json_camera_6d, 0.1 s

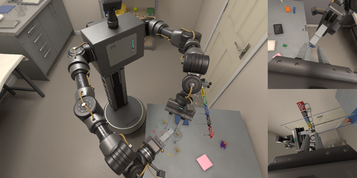R 151 186 618, 77 -48 42, -6 60 80, 18. L 158 170 629, -32 91 25, -90 -38 21, 36. Base. Camera 1106, -2 -59 -81
{"right": {"position": [0.151, 0.186, 0.618], "rotation": [0.638, 0.641, -0.427, -0.062, 0.595, 0.801], "gripper": 0.018}, "left": {"position": [0.158, 0.170, 0.629], "rotation": [-0.285, 0.158, -0.945, -0.903, -0.375, 0.210], "gripper": 0.036}, "base": [0.000, 0.000, 0.000]}

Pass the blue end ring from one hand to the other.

{"right": {"position": [0.151, 0.186, 0.618], "rotation": [0.638, 0.641, -0.427, -0.061, 0.595, 0.801], "gripper": 0.014}, "left": {"position": [0.158, 0.170, 0.628], "rotation": [-0.286, 0.157, -0.945, -0.903, -0.375, 0.211], "gripper": 0.036}, "base": [0.000, 0.000, 0.000]}
